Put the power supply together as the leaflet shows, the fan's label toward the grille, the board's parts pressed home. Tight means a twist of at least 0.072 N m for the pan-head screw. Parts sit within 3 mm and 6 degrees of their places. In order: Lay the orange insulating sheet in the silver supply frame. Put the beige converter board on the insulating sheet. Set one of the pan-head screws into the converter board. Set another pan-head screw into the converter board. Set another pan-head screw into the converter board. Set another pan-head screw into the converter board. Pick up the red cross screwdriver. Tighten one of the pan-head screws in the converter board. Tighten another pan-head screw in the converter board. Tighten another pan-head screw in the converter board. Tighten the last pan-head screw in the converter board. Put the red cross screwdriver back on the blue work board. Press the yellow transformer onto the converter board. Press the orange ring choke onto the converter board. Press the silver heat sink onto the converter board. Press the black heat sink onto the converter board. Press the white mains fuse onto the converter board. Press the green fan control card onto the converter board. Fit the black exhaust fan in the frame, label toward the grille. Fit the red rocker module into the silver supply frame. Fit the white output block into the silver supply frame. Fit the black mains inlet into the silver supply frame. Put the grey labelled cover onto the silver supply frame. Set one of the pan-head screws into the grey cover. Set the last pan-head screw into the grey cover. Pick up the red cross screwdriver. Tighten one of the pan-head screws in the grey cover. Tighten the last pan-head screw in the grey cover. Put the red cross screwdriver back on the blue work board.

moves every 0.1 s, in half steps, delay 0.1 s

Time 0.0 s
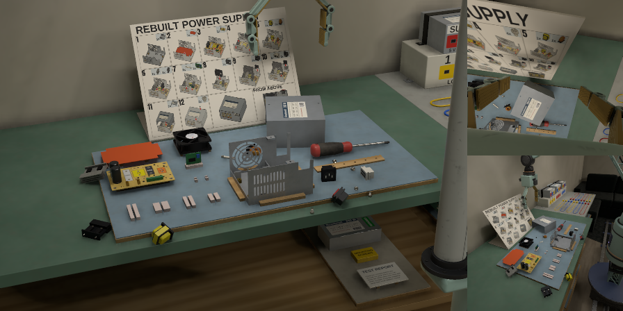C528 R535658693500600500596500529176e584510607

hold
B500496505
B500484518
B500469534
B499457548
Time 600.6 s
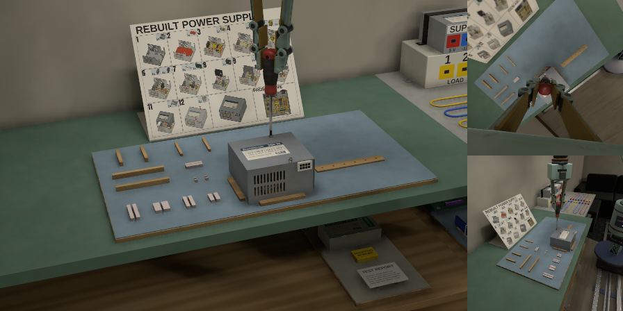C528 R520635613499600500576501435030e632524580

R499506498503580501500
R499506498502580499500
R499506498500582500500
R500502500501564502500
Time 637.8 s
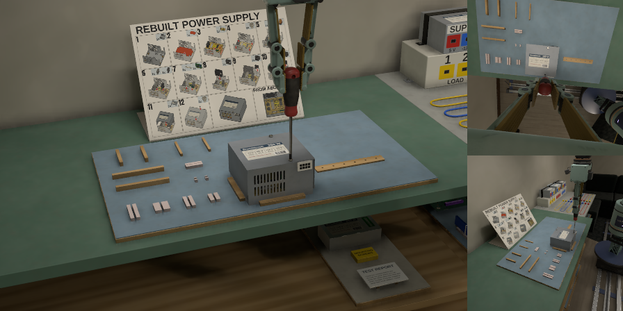C528 R529635584499600500599501510030e640513565

R502504499503582501500
R500504500502582499500
R500504500502580499500
R503504501501580502500
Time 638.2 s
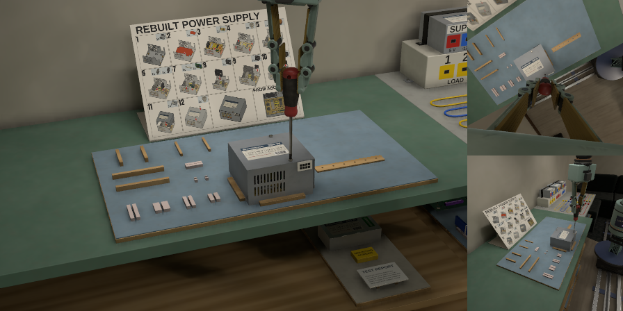C528 R529635584500600501587501451030e640513565

R502504499501582502500
R500504500502582499500
R497504499502582499500
R500502500502572499500
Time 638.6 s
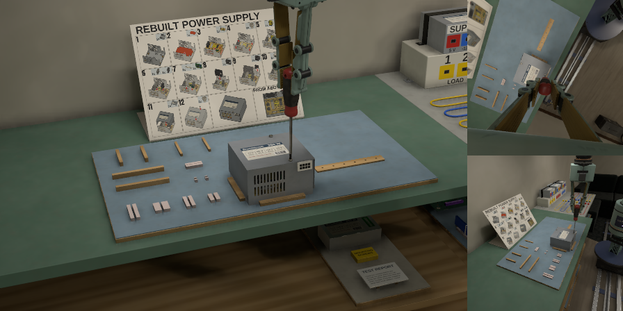C528 R529635583501600501543501410030e639514564

R502494499501540502500
R501488502500502500500
R501488502502462499500
R499496503502432499500
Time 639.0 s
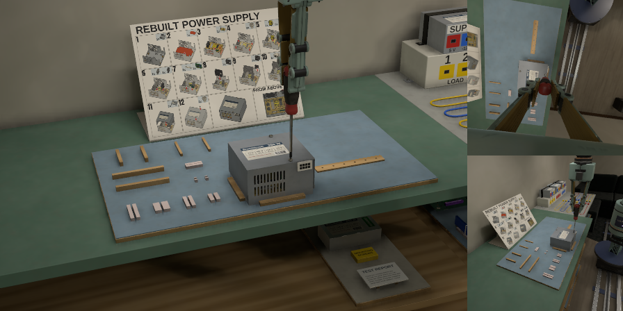C528 R529634583500600501539501408030e640513564

R498498501500422500500
R499498503500422500500
R499498503500422500500
R499500503500422500500
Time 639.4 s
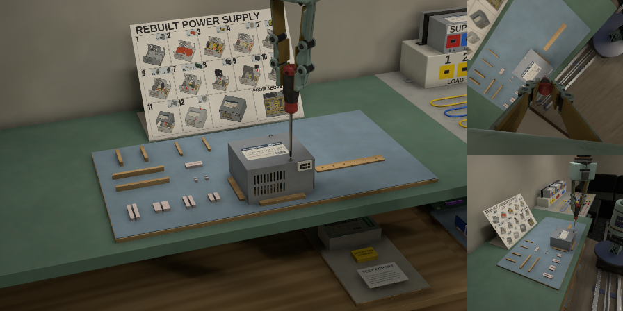C528 R529634584500600502585501447030e640513564

R498500501500422500500
R498500501500422500500
R498498501500422500500
R498498501500422500500
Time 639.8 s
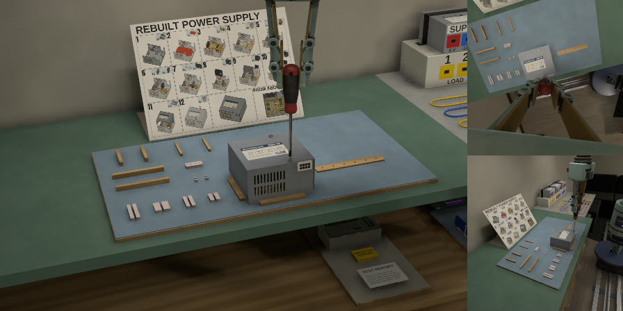C528 R529634584499600501600501504030e641513565

R498500501500422500500
R498500501500422500500
R498500501500422500500
R497500499500422500500
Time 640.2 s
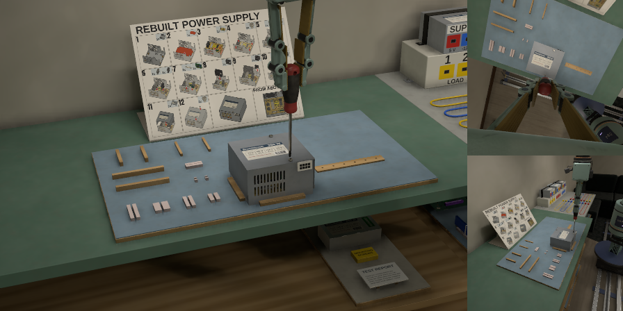C528 R529633584498600500580501560030e641513565

R497500499500420500500
R497500499500422500500
R499498498500422500500
R499500498500420500500
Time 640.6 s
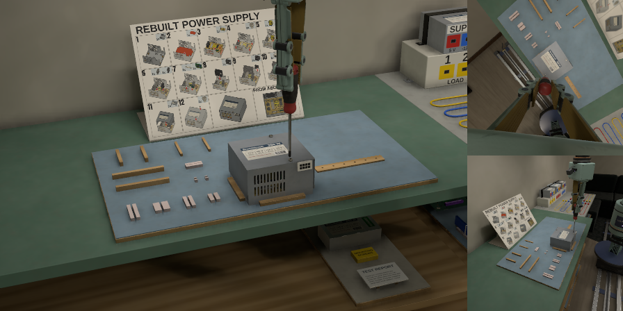C528 R528634584499600499531501595030e640513565

R499500498500422500500
R499500498500422500500
R499500498500422500500
R499500498502420499500
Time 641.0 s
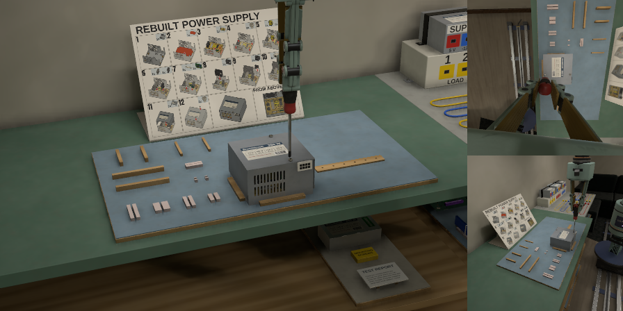C528 R528633583499600499471501596030e639514565

R499500498502420499500
R501500497500420500500
R502500499500418500500
R502500499500418500500
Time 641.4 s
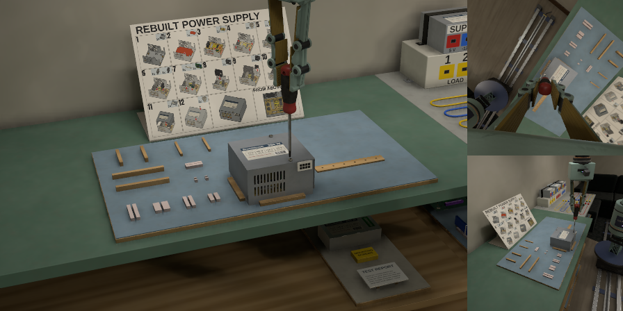C528 R528634583500600499421501561030e639514565

R501500497499420498500
R501500497499420498500
R502500499500418500500
R503498498500420500500
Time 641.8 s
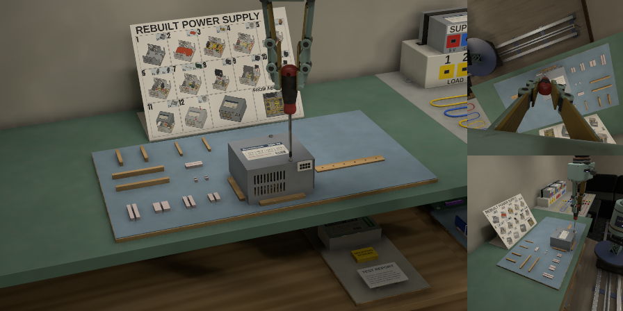C528 R528634583501600499400501503030e638515565

R502504499500444500500
R500514500500476500500
R500514500
hold
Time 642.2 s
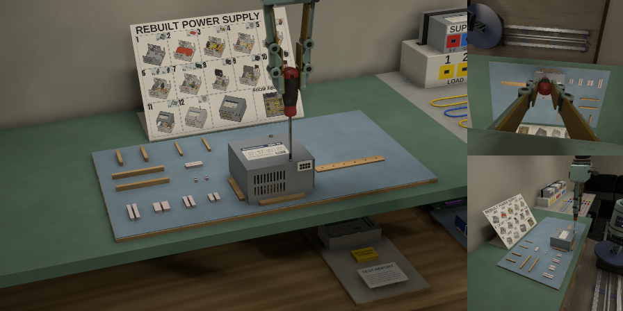C528 R528635583501600499403501477030e638515565

hold
R498504501502536499500
R498504501500570500500
R498504501500582500500
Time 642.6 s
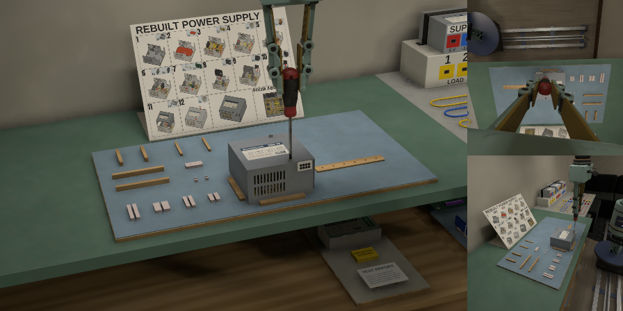C528 R528635583501600499400501503030e638515565

R498504501500584500500
R498504501500584500500
R499504503500582500500
R499504503500582500500
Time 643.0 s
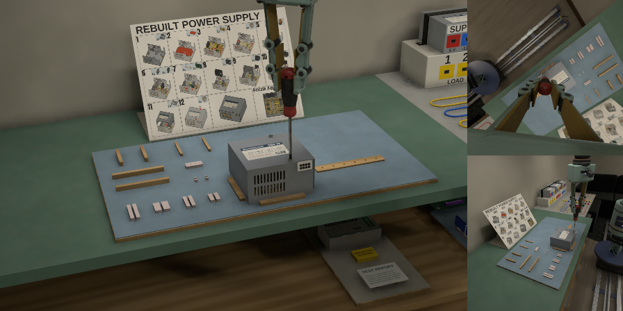C528 R528635583501600499421501561030e638515565

R499504503500580500500
R499504503500580500500
R499504503501582502500
R499504503501580502500
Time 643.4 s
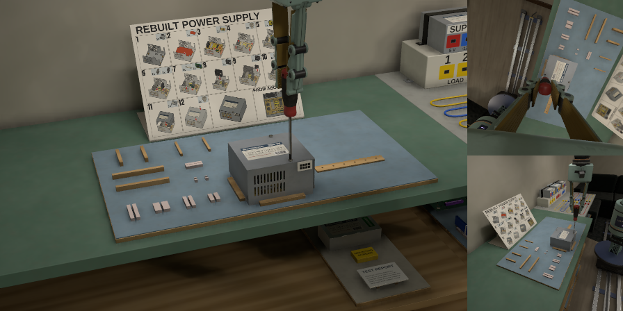C528 R528635583500600499469501595030e639514565

R499504503501580502500
R500504504501580502500
R500504504501582502500
R500504504501582502500
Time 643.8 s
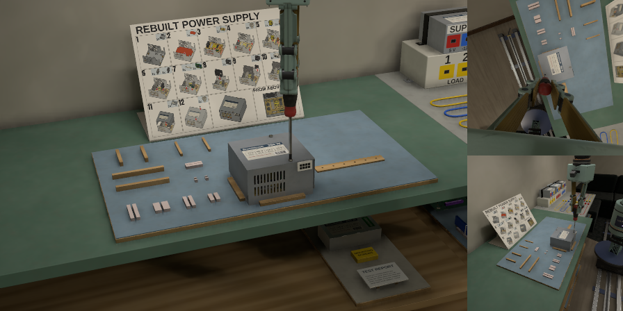C528 R528635584499600499529501596030e639514565

R501504502501580502500
R501504502501580502500
R501504502501580502500
R499504503501580502500
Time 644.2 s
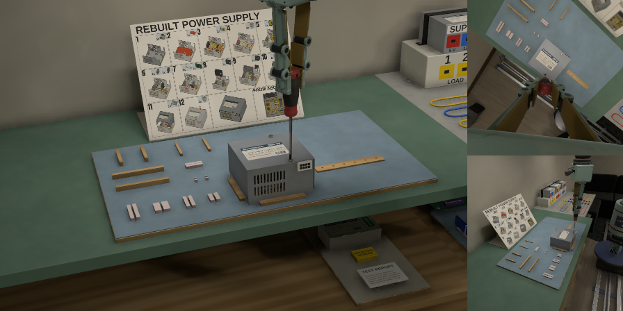C528 R529635584499600500578501562030e640513565

R501504502501580502500
R501504502503582501500
R501504502503582501500
R501504502503580501500
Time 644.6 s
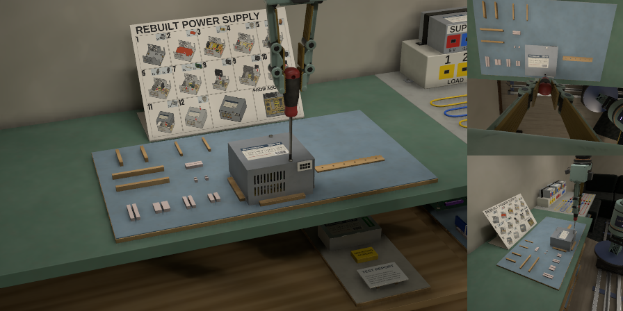C528 R529635584499600501600501506030e640513565

R503504501503580501500
R500504500503582501500
R500504500503580501500
R500504500503580501500
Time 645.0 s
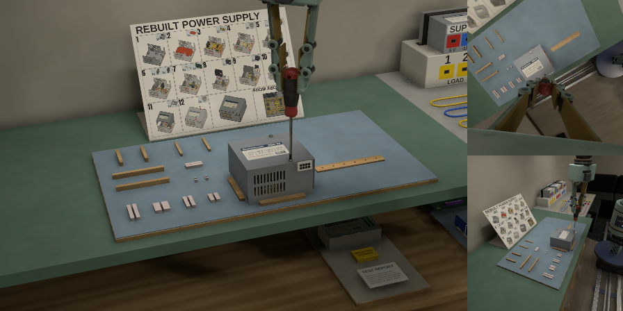C528 R529635584500600501586501448030e640513564

R502504499503582501500
R500504500503582501500
R500504500502580499500
R500500500502564499500
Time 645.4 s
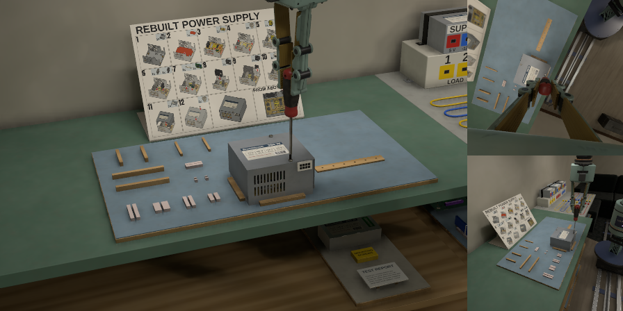C528 R529635583500600501540501408030e639514564

R501492502503532501500
R501488502503494501500
R501490502502454499500
R500496500499428498500
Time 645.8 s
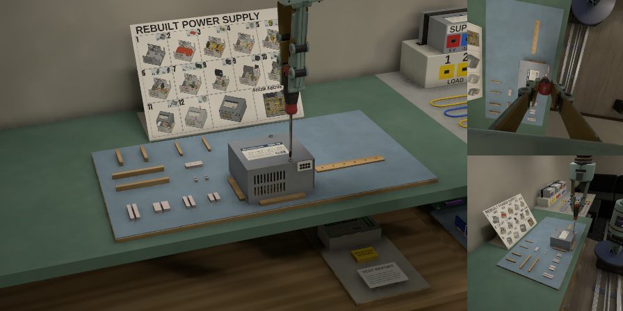C528 R529634583500600502542502409030e640513564

R499498503500420500500
R499498503500420500500
R499500503500420500500
R499500503500422500500
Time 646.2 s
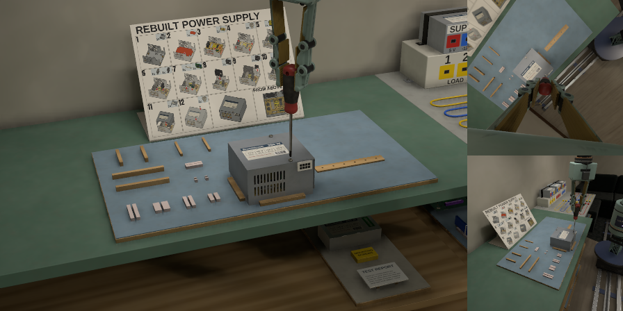C528 R529634584499600502587501451030e641513564

R498500501500424500500
R498498501500424500500
R498500501500422500500
R498500501500422500500
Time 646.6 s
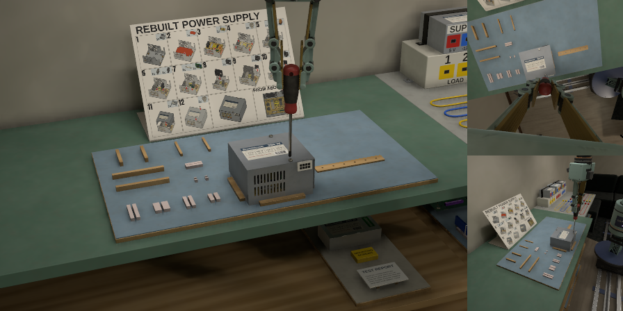C528 R529634584499600501600501508030e641512565

R498500501500424500500
R498500501500424500500
R498498501500422500500
R497498499500424500500
